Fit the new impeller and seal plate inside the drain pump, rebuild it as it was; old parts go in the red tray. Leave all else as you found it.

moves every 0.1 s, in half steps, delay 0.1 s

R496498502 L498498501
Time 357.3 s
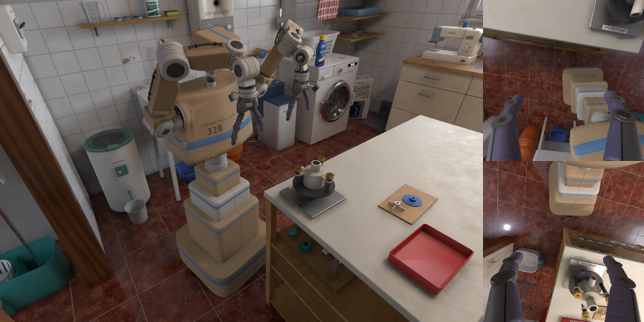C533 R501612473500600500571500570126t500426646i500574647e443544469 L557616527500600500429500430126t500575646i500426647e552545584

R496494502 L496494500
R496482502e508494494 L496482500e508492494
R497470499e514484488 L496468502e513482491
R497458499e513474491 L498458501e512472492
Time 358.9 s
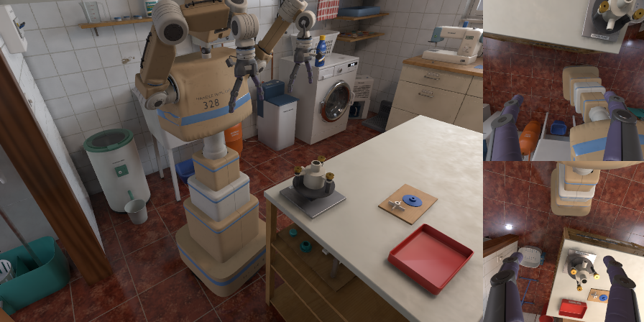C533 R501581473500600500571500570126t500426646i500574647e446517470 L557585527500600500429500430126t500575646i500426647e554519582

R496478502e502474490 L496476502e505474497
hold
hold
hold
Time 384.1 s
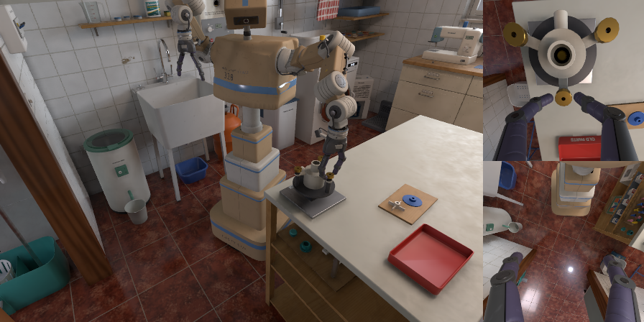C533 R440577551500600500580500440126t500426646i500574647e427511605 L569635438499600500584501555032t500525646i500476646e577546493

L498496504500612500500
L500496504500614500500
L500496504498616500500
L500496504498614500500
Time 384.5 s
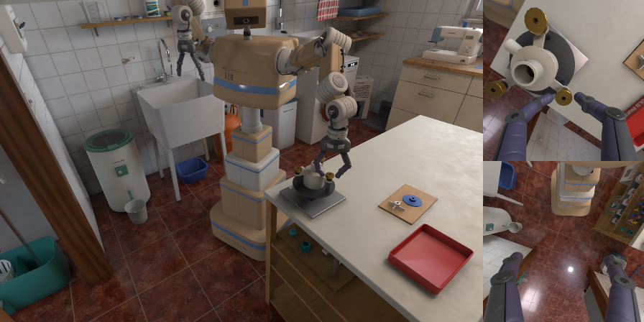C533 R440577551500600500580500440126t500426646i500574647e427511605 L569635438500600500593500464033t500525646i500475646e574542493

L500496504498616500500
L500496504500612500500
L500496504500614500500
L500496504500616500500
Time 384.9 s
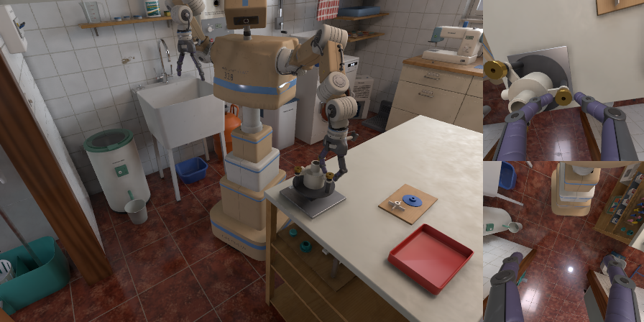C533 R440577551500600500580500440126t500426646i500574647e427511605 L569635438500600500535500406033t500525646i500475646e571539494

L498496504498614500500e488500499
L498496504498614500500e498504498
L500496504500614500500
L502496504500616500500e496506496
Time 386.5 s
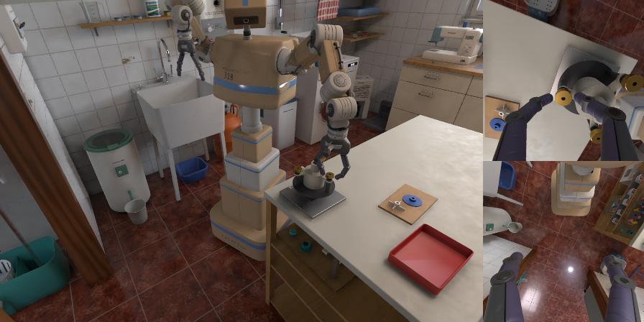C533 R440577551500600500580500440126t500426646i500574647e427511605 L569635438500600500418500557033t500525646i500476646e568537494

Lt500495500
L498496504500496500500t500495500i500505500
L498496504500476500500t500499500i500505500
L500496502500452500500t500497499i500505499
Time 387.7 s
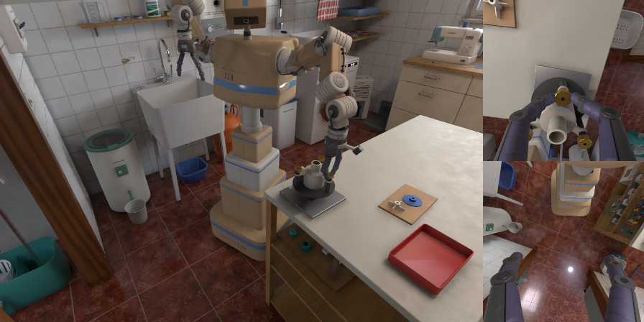C533 R440577551500600500580500440126t500426646i500574647e427511605 L569635438500600500438499422021t500518646i500481646e574542493

L498496504500386500500
L498494504500384500500
L498494504500388500500
L498496504500384500500
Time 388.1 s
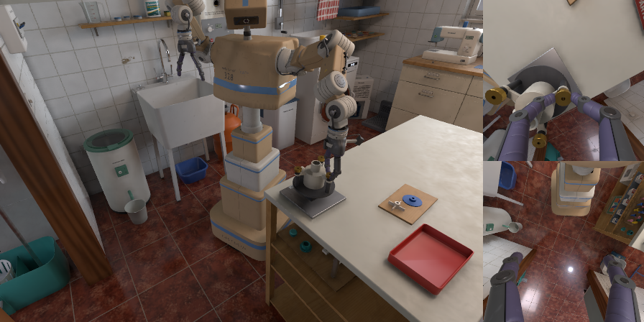C533 R440577551500600500580500440126t500426646i500574647e427512605 L569635438500600500517500401021t500519646i500481646e577545493

L498496504500384500500
L498496504500386502500e497530488
L498496504500384502500
L498496504500386500500e492510494
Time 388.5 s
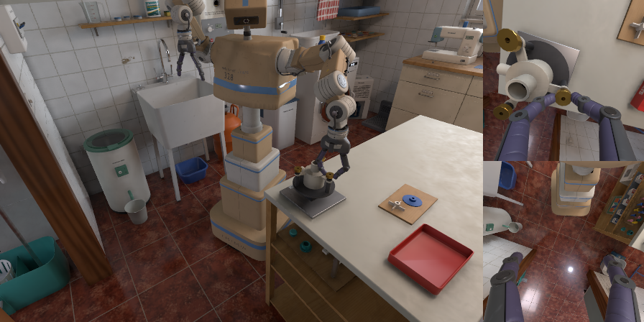C533 R440577551500600500580500440126t500426646i500574647e427512605 L569635438500600500585500448021t500519646i500481646e578549492

L498496502500386500500
L498494502500384500500e490502497
L498496502500384502500
L498496502500386500500e492500498
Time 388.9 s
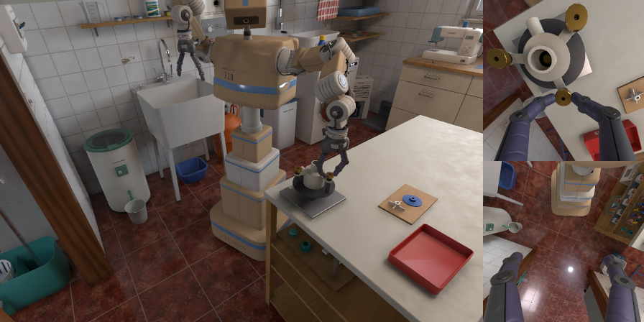C533 R440577551500600500580500440126t500426646i500574647e427511605 L569635438500600500596500529021t500519646i500482646e578550491

L500494504500384500500
L500494502500386500500e494498500
L500496502498384500500
L498494504498390500500e496502498
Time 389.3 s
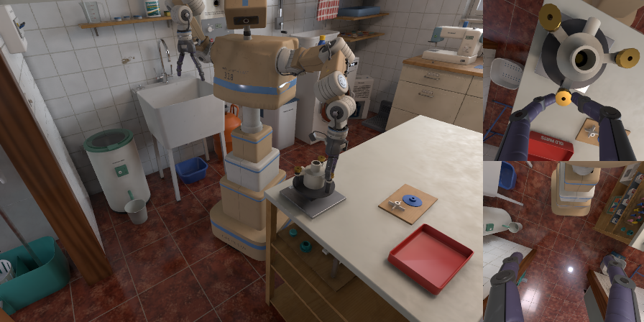C533 R440577551500600500580500440126t500426646i500574647e427511605 L569635438500600500551500586021t500519646i500482646e578550491

L500496504500410502500
L500496502500434500500e492500498
L500496504498462500500
hold
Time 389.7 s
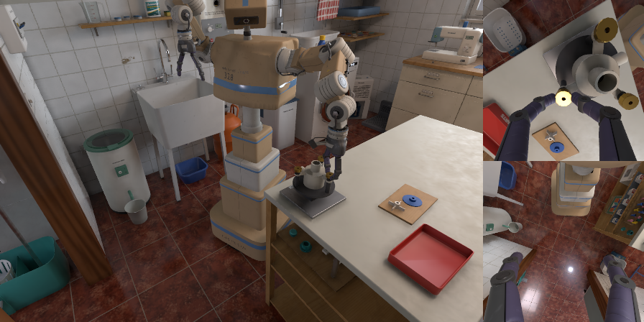C533 R440577551500600500580500440126t500426646i500574647e427512605 L569635438500600500487500599021t500519646i500482646e578550491

hold
hold
Lt500489496i500514495
L500496502500504500500t500496499i500505499
L500496502500524500500t500501500i500499500
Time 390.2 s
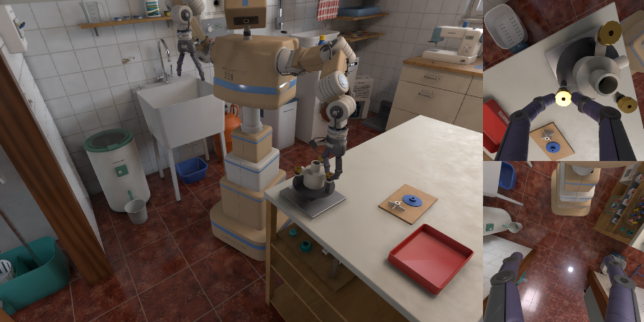C533 R440577551500600500580500440126t500426646i500574647e427511605 L569635438500600500481500598021t500519646i500482646e579550491

L500496504500550500500t500503500i500497500
L500496504500580500500t500504500i500495500
L500496504498600498500
L498496504498610500500
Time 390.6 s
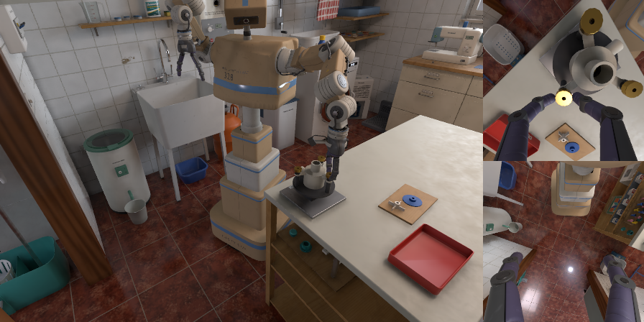C533 R440577551500600500580500440126t500426646i500574647e427511605 L569635437499600500516500599027t500523646i500479646e578548492

L498496506500616500500t500501500
L500496506500616500500i500499500
L500494504500616500500
L500496504500616500500i500499500
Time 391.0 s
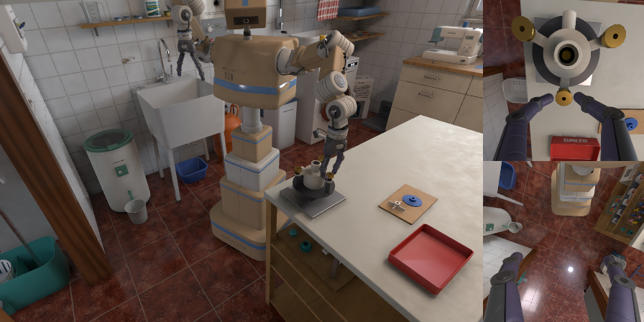C533 R440577551500600500580500440126t500426646i500574647e427511605 L569635438500600500583500555032t500525646i500476646e576545493

L498496504498614500500
L498496504498614500500
L500496504498612500500
L500496504498614500500
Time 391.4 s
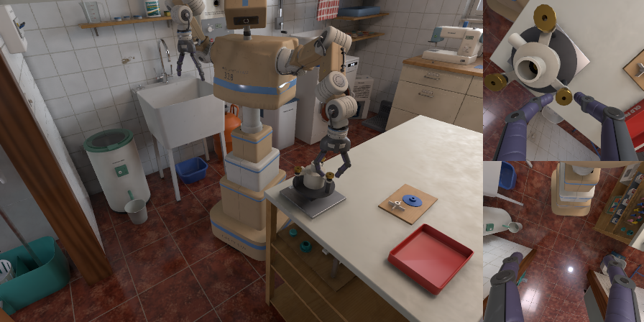C533 R440577551500600500580500440126t500426646i500574647e427511605 L569635438500600500599500484033t500525646i500475647e574541494

L500496504500616500500
L500496504500616498500
L500496502498614498500
L498496504498614500500e490500499
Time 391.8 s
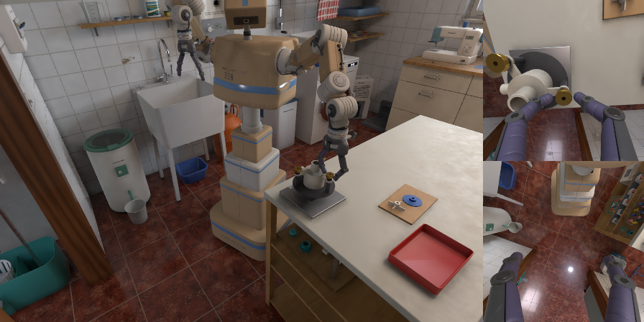C533 R440577551500600500580500440126t500426646i500574647e427511605 L569635438500600500544500410033t500525646i500475647e570538494

L500496504500612500500
L502496504500614500500e498506496
L500496504500616500500e502506498
L498496504500614500500
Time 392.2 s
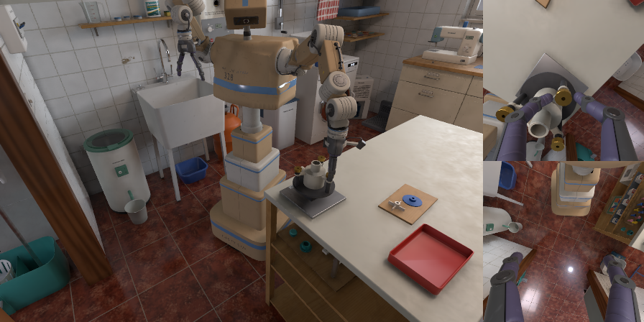C533 R440577551500600500580500440126t500426646i500574647e427511605 L569635438500600500462500407033t500525646i500475647e569538494

L498496504500616500500e498506496
L498496504498614500500
L500496502498614500500e502506498
L500496504500614500500
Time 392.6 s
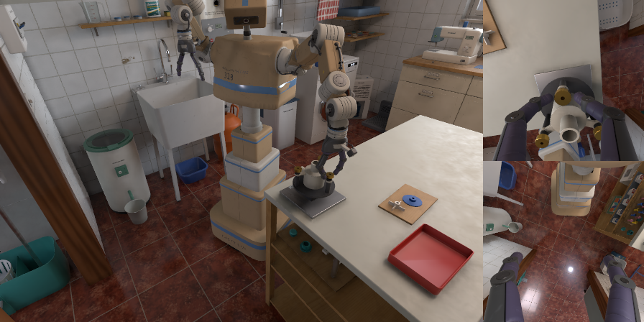C533 R440577551500600500580500440126t500426646i500574647e427511605 L569635438500600500410500457033t500525646i500475647e568537494

L500496504500610500500e498508496
L500496504500592500500
L500496502500566500500
L500496504500536500500e500506496
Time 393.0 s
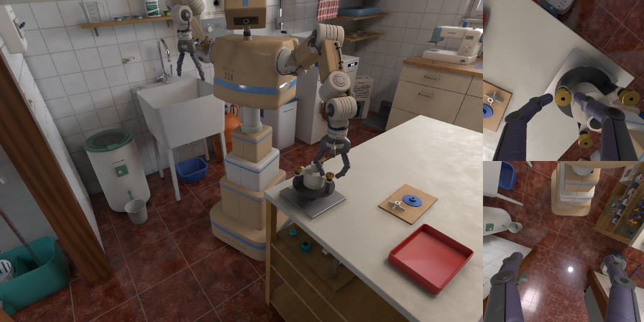C533 R440577551500600500580500440126t500426646i500574647e427512605 L569635438500600500409500542033t500525646i500475647e568538494

hold
hold
hold
L500496504500500500500t500494499i500505500
hold
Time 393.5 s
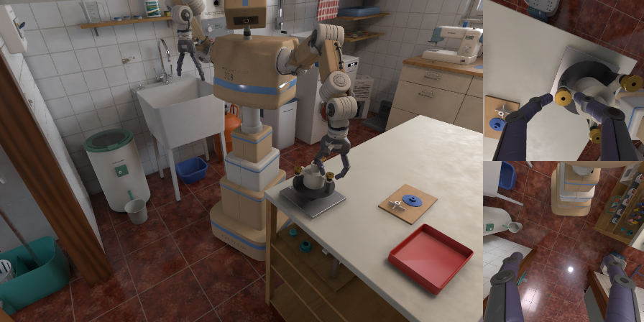C533 R440577551500600500580500440126t500426646i500574647e427511605 L569635438500600500417500556033t500525646i500475647e568538494

Lt500494500i500505500
L500496502500496500500t500501500i500505500
L500496502500476500500t500498499i500503499
L500496502498452500500t500493497i500510496
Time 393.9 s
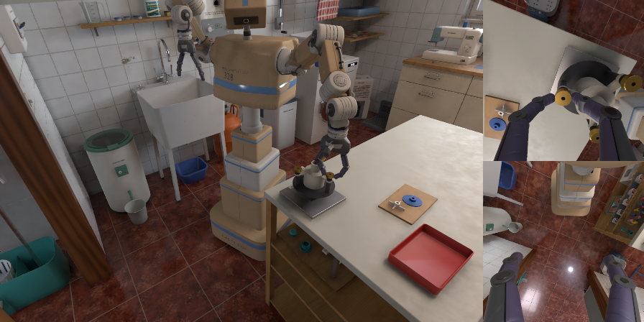C533 R440577551500600500580500440126t500426646i500574647e427511605 L569635438500600500417500556024t500520646i500480647e568538494

L498496504498422500500t500487496i500516494
L498496504500398500500t500486495i500518493
L498496504500388500500t500486495
L500496504500386500500i500518493
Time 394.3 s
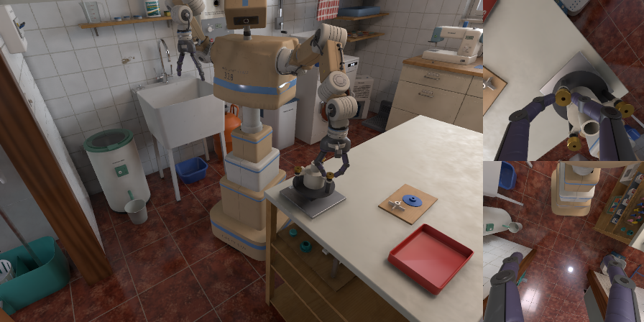C533 R440577551500600500580500440126t500426646i500574647e427511605 L569635438500600500401500515021t500519646i500481646e571539494

L500494504500386500500
L500496504500384500500
L498496504500386500500
L498494504500384500500
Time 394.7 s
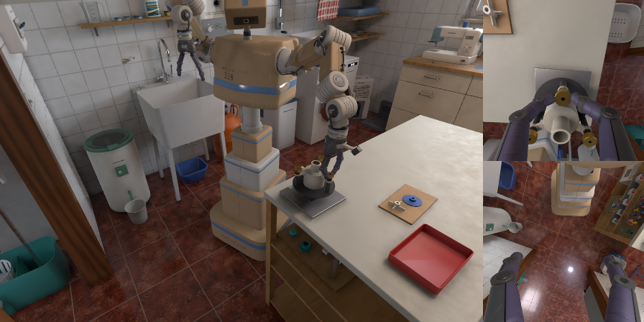C533 R440577551500600500580500440126t500426646i500574647e427511605 L569635437500600499430499429021t500519646i500481646e574541494

L498496504500386500500
L498496504500388500500
L498494504500386500500
L498494504500388500500e499528490
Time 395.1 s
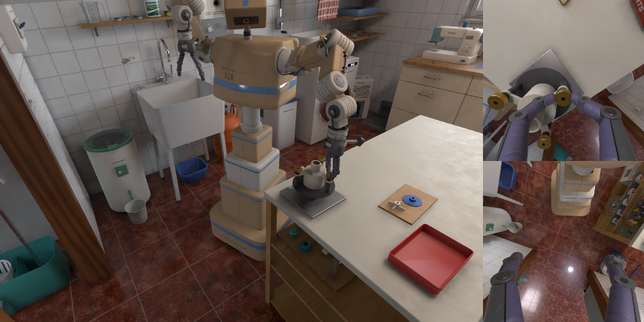C533 R440577551500600500580500440126t500426646i500574647e427511605 L569635438500600499497500400021t500519646i500481646e576544493

L498496504500386500500
L498496504500384502500
L498494502500388502500
L498494502500384500500e494508496
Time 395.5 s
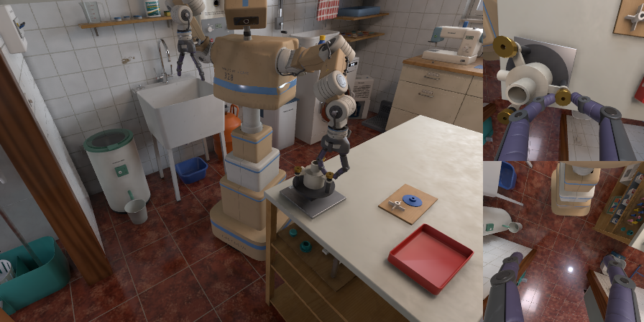C533 R440577551500600500580500440126t500426646i500574647e427512605 L570635438500600500579500439021t500519646i500481646e578549492

L498496502500384500500
L498496502500388500500e492500498
L498494502500388500500
L498494502500386500500e494502498
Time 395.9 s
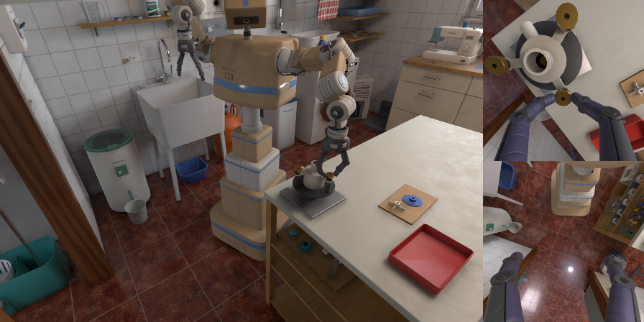C533 R440577551500600500580500440126t500426646i500574647e427512605 L570635438500600500598500519021t500519646i500481646e578550491

L498496502498384500500
L498494502498388500500e494498498
L500494502498384500500
L500494502500390500500e492502498
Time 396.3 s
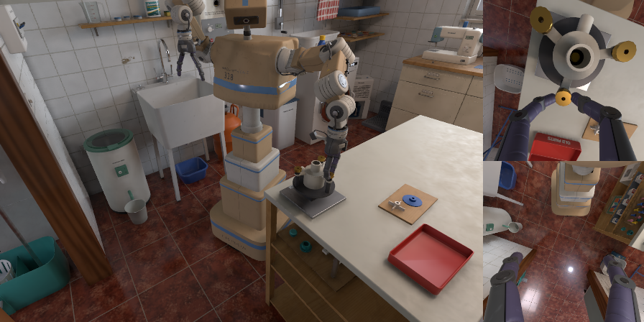C533 R440577551500600500580500440126t500426646i500574647e427511605 L569635438500600500550500586021t500519646i500481646e578550491

L500496502500410500500
L500496502498434500500e494500498
L500496502498464500500
hold
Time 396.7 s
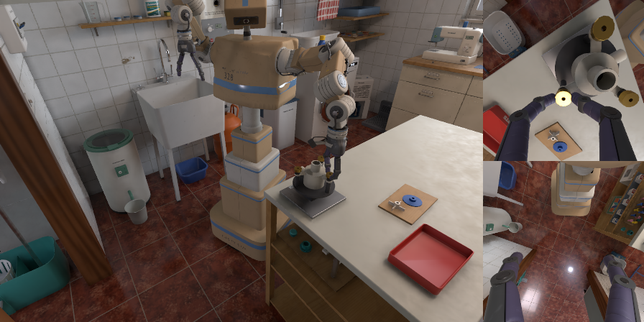C533 R440577551500600500580500440126t500426646i500574647e427512605 L569635438500600500486500599021t500519646i500482646e578550491

L500496502500498500500
hold
hold
Lt500490496i500513495
